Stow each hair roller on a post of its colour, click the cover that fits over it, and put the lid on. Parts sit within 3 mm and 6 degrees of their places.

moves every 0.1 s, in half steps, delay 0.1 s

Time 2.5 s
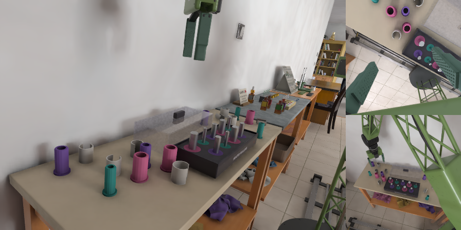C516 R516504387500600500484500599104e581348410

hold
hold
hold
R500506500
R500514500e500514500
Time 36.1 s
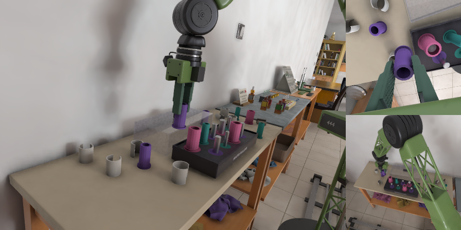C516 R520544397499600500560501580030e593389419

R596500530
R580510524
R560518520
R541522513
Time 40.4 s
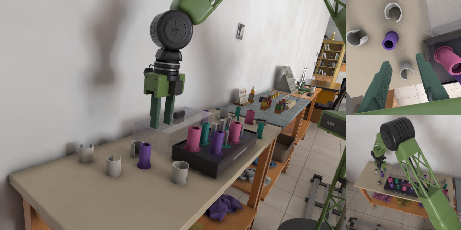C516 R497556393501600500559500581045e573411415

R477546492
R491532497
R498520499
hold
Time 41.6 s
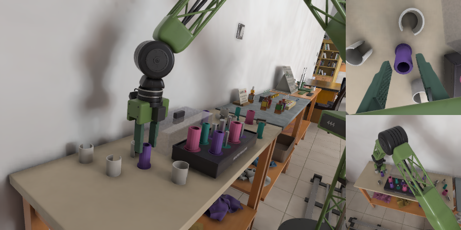C516 R493573392500600500560500580045e565422413

hold
R500502500
hold
hold
R500500500500500500482
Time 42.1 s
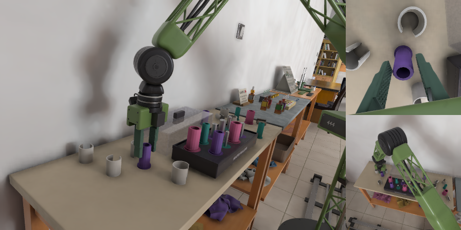C516 R493575392500600500560500580045e564423413

hold
hold
hold
R500500500500500500494
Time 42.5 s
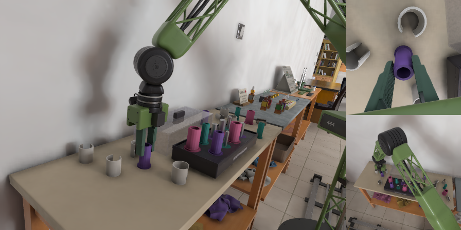C516 R493575392500600500560500580030e564423413

R500500500500500500494
R500494500
R500482500
R500460500
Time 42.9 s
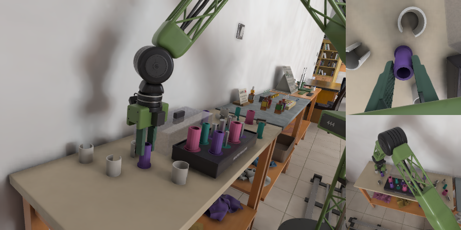C516 R493573392500600500560500580030e565422413

R500434500
R506410505
R516396512
R536402529
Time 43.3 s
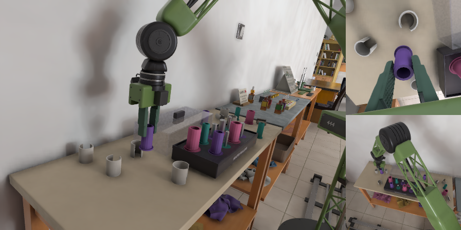C516 R494555393500600500560500580030e573410416

R560422549
R579450564
R590474571
R595492574
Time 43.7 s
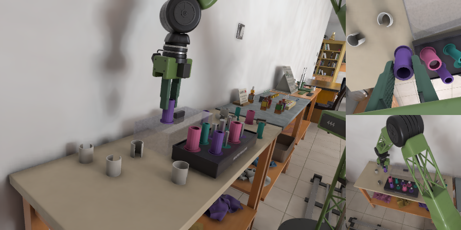C516 R510543406499600500560501580030e586394424

R596498576
R593500575
R591502573
R584506567
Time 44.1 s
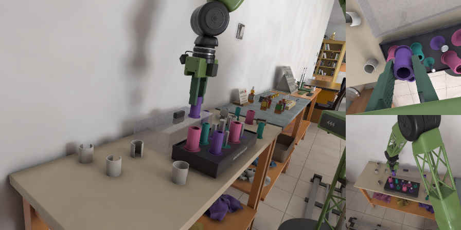C516 R531543422499600500560501580030e596384434

R576508559
R560514547
R546520536
R530522524
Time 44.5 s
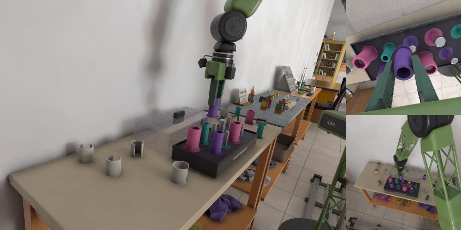C516 R545545432500600500560500580030e599380440

R514520513
R506514505
hold
hold
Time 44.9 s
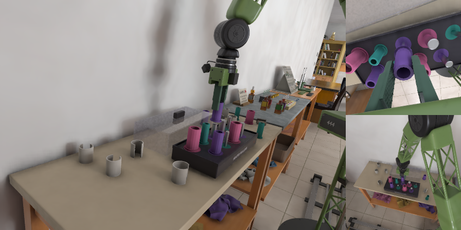C516 R547549434500600500560500580030e598381440

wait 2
R499506498
R498514499
R498520501
R500524500
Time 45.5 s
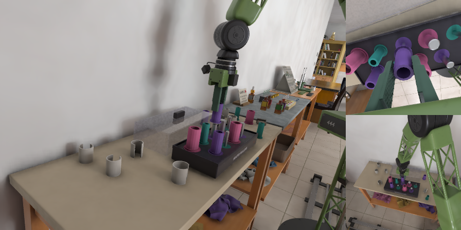C516 R547551434500600500560500580030e596383440

R500536500
R500548500
R500546500
R500538500
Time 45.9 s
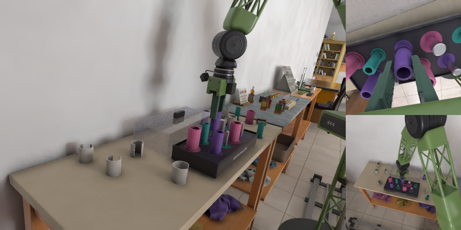C516 R547559434500600500560500580030e589389439

R500526500
R500516500
hold
hold
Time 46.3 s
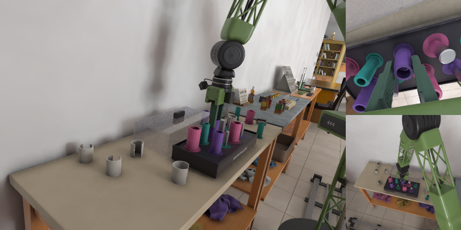C516 R547564434500600500560500580030e586392439

R500500500
hold
R500500500500500500510
hold
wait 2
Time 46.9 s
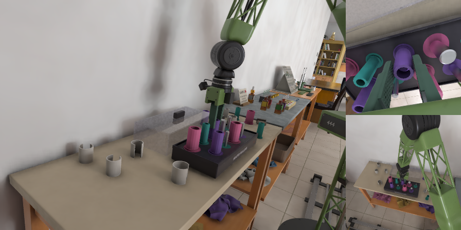C516 R547564434500600500560500580040e586392439

R500498500
R500486500
R500470500
R500454500
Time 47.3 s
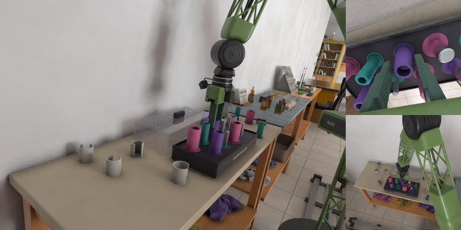C516 R547561434500600500560500580040e588390439

R500448500
R502458499
R500474500
R498488501
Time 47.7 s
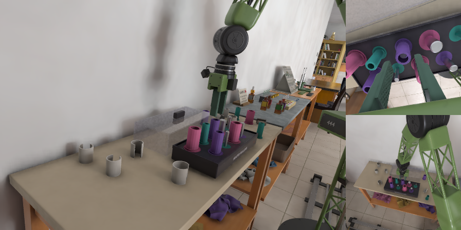C516 R547552434500600500560500580040e595384440

hold
hold
hold
hold
B497497501
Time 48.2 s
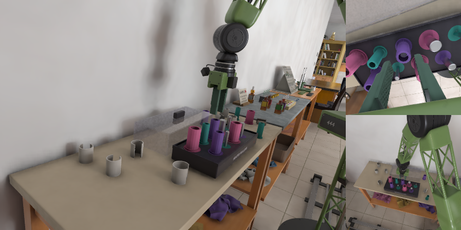C516 R547551434500600500560500580040e595383440

B491491503
B485485505
B478480506
B472475508
